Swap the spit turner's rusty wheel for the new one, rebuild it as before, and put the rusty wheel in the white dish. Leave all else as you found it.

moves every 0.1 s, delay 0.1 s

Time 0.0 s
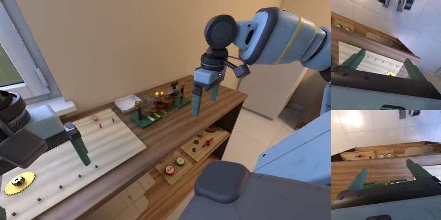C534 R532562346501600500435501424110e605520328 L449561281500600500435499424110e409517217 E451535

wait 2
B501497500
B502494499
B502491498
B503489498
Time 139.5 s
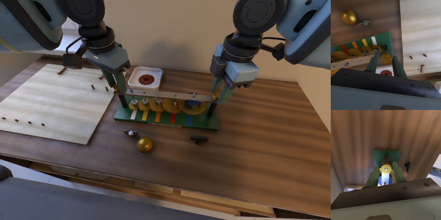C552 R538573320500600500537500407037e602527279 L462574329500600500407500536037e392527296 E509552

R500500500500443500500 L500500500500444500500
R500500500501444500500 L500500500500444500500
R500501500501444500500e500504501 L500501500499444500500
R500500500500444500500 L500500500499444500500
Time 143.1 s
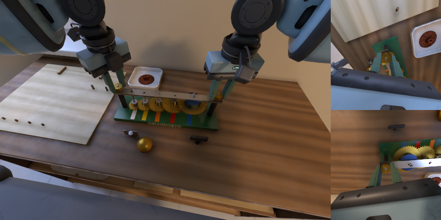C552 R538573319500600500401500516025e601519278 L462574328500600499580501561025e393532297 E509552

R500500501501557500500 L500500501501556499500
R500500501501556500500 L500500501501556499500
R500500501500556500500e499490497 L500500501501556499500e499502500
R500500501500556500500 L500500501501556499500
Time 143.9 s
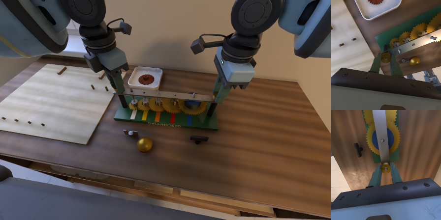C552 R538573319500600500504500600025e600513276 L462575328500600499571500429025e393534298 E509552

Re499497499
hold
hold
R500500501501500500512 L500499501500500500512
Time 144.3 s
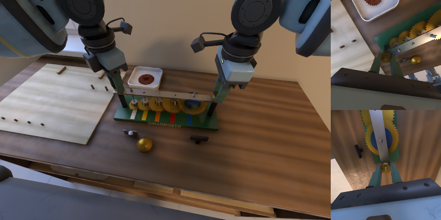C552 R538573319500600499504501600025e600512276 L462574328500600500570500429025e393534298 E509552

hold
R500500501500499500500 L500500500
R500500500
R500500499500496500500 L500501500500496500500e499496499
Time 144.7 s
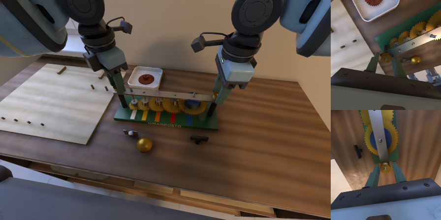C552 R538573320500600500504500600037e600512276 L462574328500600500570500429037e393534298 E509552

R500500499500477500500 L500500500500477500500e499495499
R500500500500456500500 L500500500500456500500
R500500500500446500500e503510502 L500500500499446500500
R500500500500444500500 L500500500499444500500
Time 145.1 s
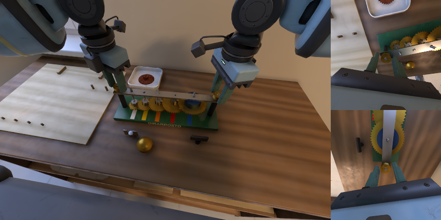C552 R538573319500600500462500592037e601515276 L462574328500600500594500465037e393532297 E509552

R500500500500444500500e502508502 L500500500500444500500e499496499
R501500500500443500500 L500501500500444500500
R500500500500444500500 L500500500500444500500
R500501500500444499500e500507502 L500500500499443500500e499495499
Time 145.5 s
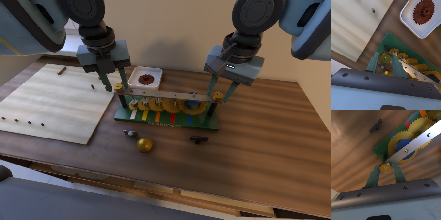C552 R538573320500600500406500533037e602519277 L462575329500600500589500546037e393532297 E509552

R500500500500444500500 L500499500499443499500
R500499500500444500500e501506501 L500500500500444500500
R500500500500444500500 L500500500500444500500
R499501500500443500500e500505501 L500500500499444500500e499495500
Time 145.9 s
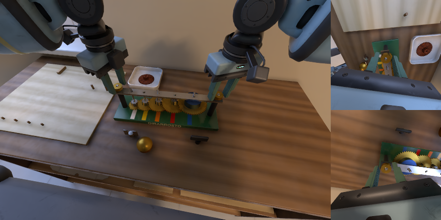C552 R538573319500600500412500453037e602522278 L462574328500600500526500597037e392530297 E509552

R500501500500443500500 L500500500499444500500
R500499500501444500500 L500500500499444500500
R500500500501444500500e501506501 L500500500500444500500e498495498
R500500500500444500500 L500500500500443500500
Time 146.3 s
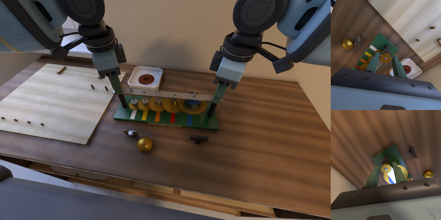C552 R538573319500600500476500403037e602525278 L462574328500600500446500584037e392528296 E509552

R500500500500444500500 L500500500499444500500
R500501500500444500500e500505501 L500501500499444500500e500495499
R500500500501444500500 L500500500500444500500
R500500500501444500500 L500499499500444500500
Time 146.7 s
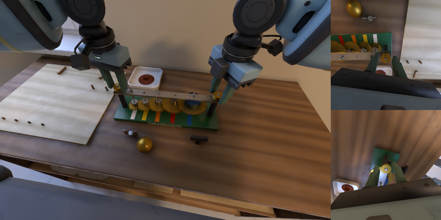C552 R538573320500600500556500417037e602527279 L462574329500600500401500516037e392526296 E509552

R500500500500444500500e500504501 L500500499499444499500e500496499
R500500500500444500500 L500500500499444499500
R500500500501444500500 L500500501500444500500
R500501499501444500500e500504501 L500500500500444500500e501494499
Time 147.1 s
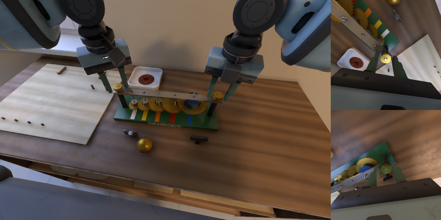C552 R538573320500600500599500486037e602530279 L462574328500600500422500438037e392525296 E509552

R500500500500444500500 L500500500499444500500
R500499500500447500500 L500500500499447500500
R500500500500466500500 L500500500500466500500
hold
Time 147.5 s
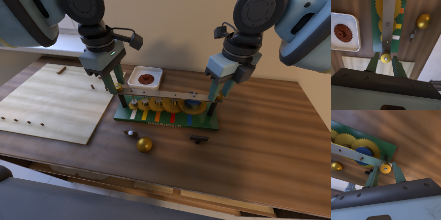C552 R538573319500600500581500559037e602531280 L462574328500600500488500401037e392523295 E509552

hold
R499500500500500500476 L500500500500500500476
hold
hold
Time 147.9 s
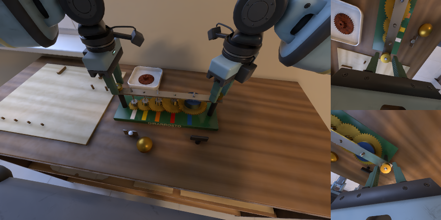C552 R538573319500600500578500563029e602531280 L462574328500600500493500400037e392523295 E509552

hold
hold
hold
hold
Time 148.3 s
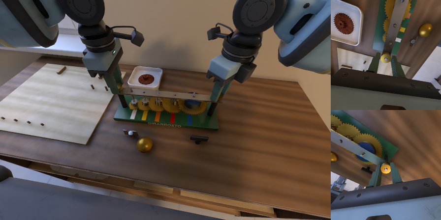C552 R538573319500600500578500563025e602531280 L462574328500600500493500400026e392523295 E509552

hold
R500500500500504500500e501497499 L500500500500504500500
R500500500500524500500e501495499 L500500500500523500500e500499500
R500500500500544500500 L500500500500544500500
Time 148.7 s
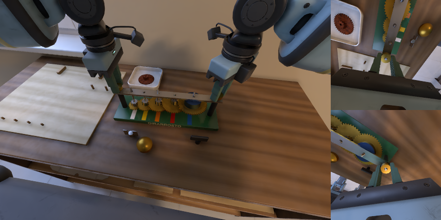C552 R538573319500600500579500561025e602531280 L462574328500600500490500400025e392523295 E509552

R500500500500554500500e502495498 L500500500500554500500
R500500500500556500500 L500500500501556500500
R500500500500556500500 L500500500501557500500e501503501
R500500500500556500500e500495500 L500500500501557500500
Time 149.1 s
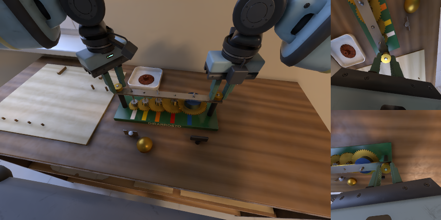C552 R538573319500600500598500483025e602529279 L462574328500600500420500440025e392525296 E509552

R500500500500557500500 L500500500501556500500
R500500500500556500500e499492499 L500500500501556500500
R500500500499556500500 L500500500501556500500
R500500500499556500500 L500500500501556500500e499503500
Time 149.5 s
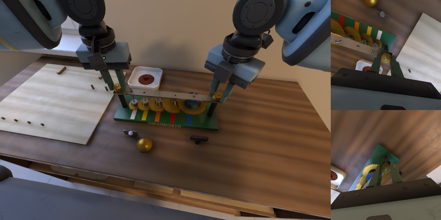C552 R538573319500600500553500415025e602526279 L462574328500600500402500519025e392527296 E509552

R500500500500556500500 L500500500500556500500
R500500500500556500500e499493499 L500500500500556500500
R500500500500557500500 L500500500501557500500
R500500501500557500500e500493498 L499500500501557500500e498503501
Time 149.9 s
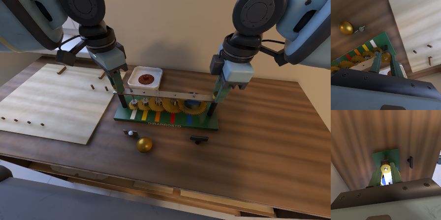C552 R538573319500600500473500404025e602524278 L462574328500600500448500586025e393529297 E509552

R500500501500556501500 L499500500501556500500
R500500501500556500500e500493498 L499500500501556500500e500501501
R500500501500557500500 L500500500501556500500
R500500501500557500500e499491498 L499500500501556500500
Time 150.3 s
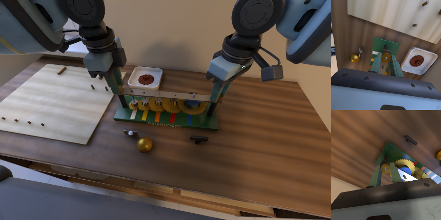C552 R538573319500600500410501455025e602521278 L462574328500600500529500596025e392530297 E509552

R500500501500556500500 L499500500501557500500
R500500501500556501500 L499500501501557500500e499503500
R500500501500556501500e499492498 L500500501501556500500
R500500501500557501500 L500500501501556500500
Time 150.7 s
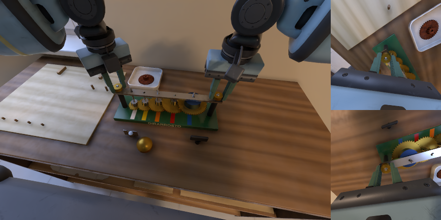C552 R538573319501600500407500536025e601518277 L462574328500600499590501543025e393532297 E509552

R500500501500557500500 L499500501502556499500
R500500501500556500500e499491497 L499500501502556499500e498502498
R501500501500556501500 L499500501501556500500
R501500501500552500500e499491497 L500500501501553500500
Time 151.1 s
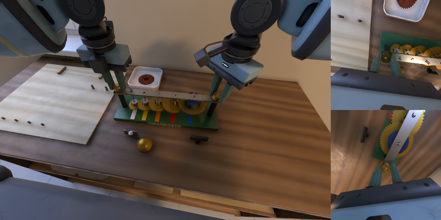C552 R538573319501600500465500593025e600514276 L462574328500600500592500462025e393533298 E509552

R501500501500534500500 L500500501501533500500
L500500501500512500500
L500500501500502500500
hold
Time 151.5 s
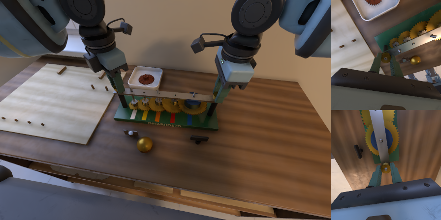C552 R538573319500600500504500600025e600513276 L462574328500600500570500429025e393534298 E509552

R501500501500500500512 L500500501500500500512
hold
L500500500
hold
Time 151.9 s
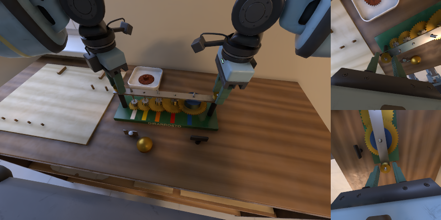C552 R538573320500600500505500600037e600513276 L462574329500600500570500428037e393534298 E509552

R499500499500496500500 L500500499500496500500
R499500500500476500500 L500500500500476500500
R500500500500455500500e502506501 L500500500500456500500e499496499
R501500500501446500500 L500500500500446500500
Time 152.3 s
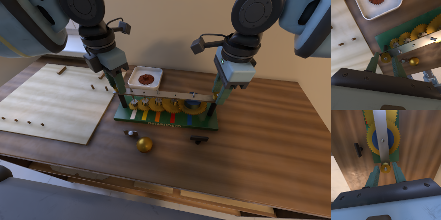C552 R538573320500600500481500598037e601515276 L462574328500600500585500447037e393533297 E509552

R500500500501444500500 L500500500500444500500
R500500500500444500500e501508502 L500500500499443500500e500496498
R500500500500444499500 L500500500499443499500
R500500500500444499500 L500500500500444500500
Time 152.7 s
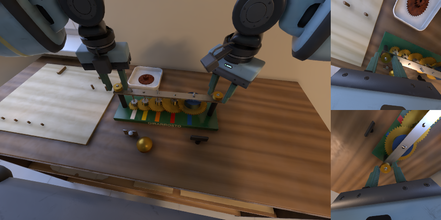C552 R538573319500600500415500552037e602518277 L462574328500600500596500527037e392531297 E509552

R500500500500444500500e501507502 L500500500500444500500e499495500
R500500500500444500500 L500500500499444500500
R500500499500444500500 L500500500499444500500
R500501500500444500500e500507502 L500501500499444500500e500496498
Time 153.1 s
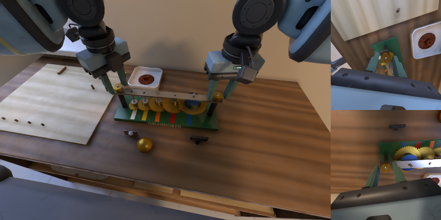C552 R538573320500600500404500472037e602522278 L462575328500600500545500589037e392531297 E509552

R500500501500444500500 L500500500500444500500
R500500500500444500500 L500499500500444500500
R500500499500443500500e500505501 L500500500499444500500e500497500
R500500500501443500500 L500500500499444500500
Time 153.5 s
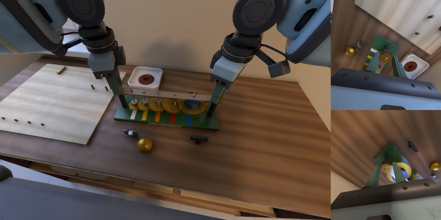C552 R538573320500600500456500410037e602525278 L462574328500600500464500593037e392529297 E509552

R500500500501444500500 L500500500500444500500e500495499
R500501500500444499500e500505501 L500500500500444500500
R500500500500444499500 L500500500500443499500
R499500500500444500500 L500500500499443499500
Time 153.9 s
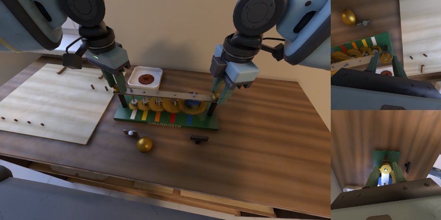C552 R538573320500600500538500407037e602527279 L462574328500600500407500536037e392527296 E509552

R500501500500444500500e500504501 L500501500499444500500e500495499
R500500500500444500500 L500500500499444500500
R500499500501444500500 L500499500500444500500
R500500500500444500500e501504500 L500500500500444500500e500496499
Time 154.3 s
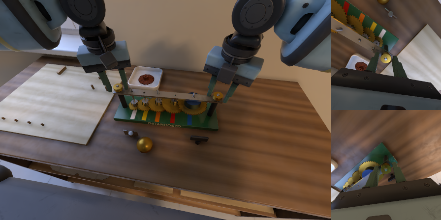C552 R538573320500600500594500466037e602529280 L462575328500600500411500455037e392525296 E509552

R500500500500444500500 L501500500500444500500
R500500500500444500500 L500500500499444500500e501493499
R500500500500448500500 L500500500499448500500
R500500500500467500500 L500500500500467500500
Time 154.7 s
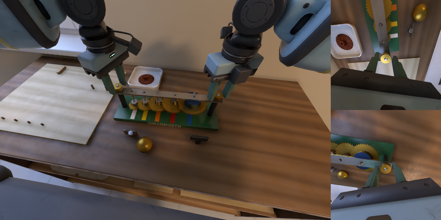C552 R538573320500600500589500546037e602531280 L462575329500600500473500404037e393523295 E509552

R500501500500488500500 L500500500500488500500
hold
R500500500500500500476 L500500500500500499476
hold
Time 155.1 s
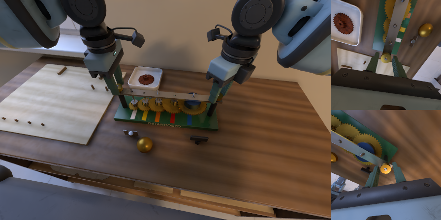C552 R538574320500600500578500563036e602532280 L462575329500600500492500400037e392523295 E509552

hold
L500500500
R500500500500504500500 L500500500500504501500
R500500500500523500500e501497499 L500500500500523501500
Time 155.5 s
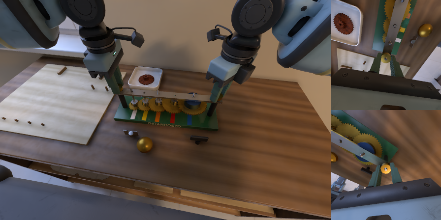C552 R538574320500600500578500562025e602532280 L462575329500600500492500400025e392523295 E509552

R500500500500544500500 L500500500501544500500
R500500500500554500500e501495499 L500500500501554500500e499502500
R500500500500556500500 L500500500501556500500
R500500500500556500500e502494498 L500500500501556500500
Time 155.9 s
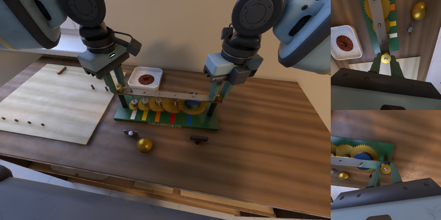C552 R538574319500600500600500503025e602530280 L462575328500600499434499425025e392524296 E509552

R500500500500556500500 L500500500501556500500
R500500500500556500500 L500500500501557499500e499503500
R500500500500556500500 L500500500501557499500
R500500500500557500500e501494498 L500500500501556499500
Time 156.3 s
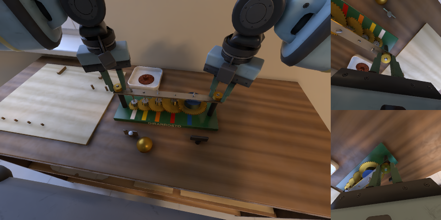C552 R538574319500600500570500428025e602528279 L462575328500600500400500499025e392526296 E509552

R500500500500557500500 L500500500501556500500
R500500500500556500500e500493498 L500500500501556500500e500503501
R500500500500556500500 L500500500501557500500
R500500501500556500500 L500500500501557500500
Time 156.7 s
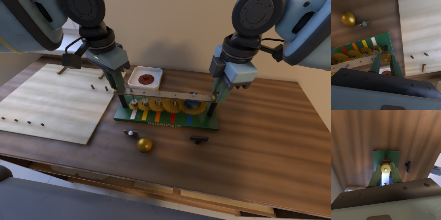C552 R538574319500600500493500400025e602525279 L462575328500600500432500573025e392528296 E509552

R500500501500556501500e500493498 L500500500501556500500e499503501
R500500501500556501500 L500500500501556500500
R500500501500557500500 L500500500501556500500
R500500501500557500500e498491499 L500500500501556500500e499502501
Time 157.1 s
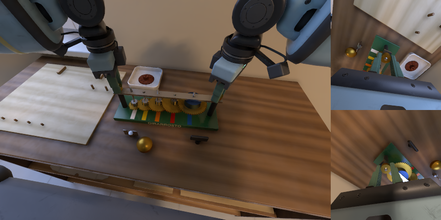C552 R538573319500600500422500438025e602522278 L462574328500600500509500600025e392530297 E509552

R500500501500556500500 L500500500501556500500
R500500501500556500500 L500500500501557500500
R500500501500557500500e499493498 L500500500501557500500e500503499
R500500501500557500500 L500500500501556499500
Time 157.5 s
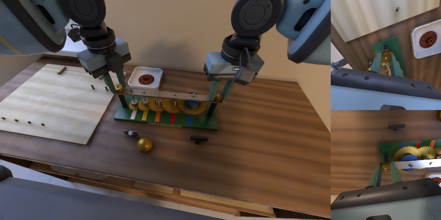C552 R538574319500600500401500516025e602519277 L462575328500600499580501561025e393532297 E509552

R500500501500556500500e499492498 L500500500501556499500
R501500501500556500500 L500500500501557499500
R501500501500556500500e499490497 L500500500501556499500e499502499
R501500501500557500500 L500500500501556499500
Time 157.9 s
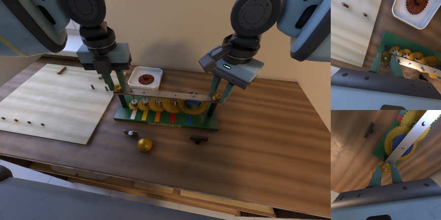C552 R538574319501600500446500584025e601516277 L462575328500600499598500481025e393533298 E509552

R501500501500553500500 L499500500501552499500
R501500501500533500500 L499500500501533500500
R501500501501512500500 L499500500500513500500
L500500500500502500500
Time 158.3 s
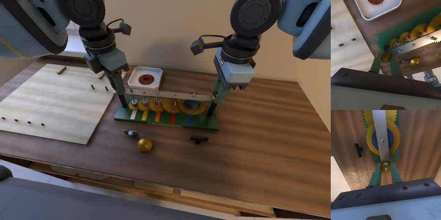C552 R538574319500600500503500600025e600514276 L462575328500600500570500429025e393534298 E509552

hold
R501500501500500500512 L500500500500499500512
hold
hold
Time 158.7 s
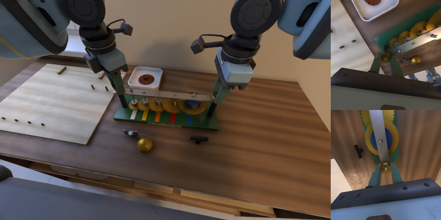C552 R538574320500600500504500600034e600514276 L462575328500600500570500429032e393534298 E509552

hold
R500500500501496500500 L499500500500496500500
R500500500501477500500e501501500 L500500501500477500500e498495500
R500500500500456500500 L500500500500456500500
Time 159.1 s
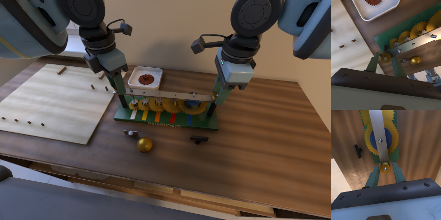C552 R538574320500600500498500600037e601514276 L462575328500600500575500433037e393534297 E509552

R500499500500446500500e501507502 L500500500499446500500
R500500500500444500500 L500500500499444500500
R500500500500443500500 L500500500500444500500e499495499
R500500500500444500500 L500500500500444500500
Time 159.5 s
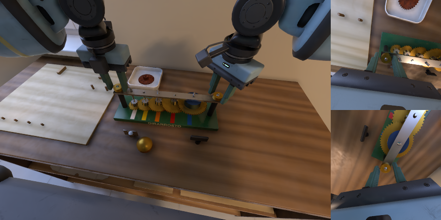C552 R538573319500600500427500569037e602518277 L462575328500600500600500506037e393532297 E509552

R500500500500444500500e500506502 L500500500500444500500
R500501500500444499500 L500500500499444500500
R499500500500444499500 L500500500499444500500e500495500
R500500499500444500500 L500500500499443500500
